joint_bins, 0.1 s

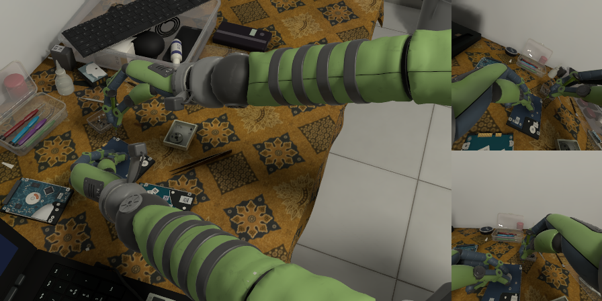R joints -42 79 -56 64 -1 -3 70, 931 11 804, 51 28 -81, 83 -40 38, 0, tips 14 38 146, 23 46 143, 5 52 144. L joints 10 67 21 63 52 5 -32, 914 59 759, 23 -79 -57, -95 -30 4, 0, tips 15 -32 146, 21 -51 144, 1 -33 81. Torso joints 313. Camera 530 489 1453, 24 -58 -78, -92 -38 0

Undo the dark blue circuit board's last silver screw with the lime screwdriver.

126 133 121 124 133 137 135 0 128 128 128 128 128 128 128 128 128 128 128 128 128 128 128 128 0 128 128 128 128 128 128 128 128 128 128
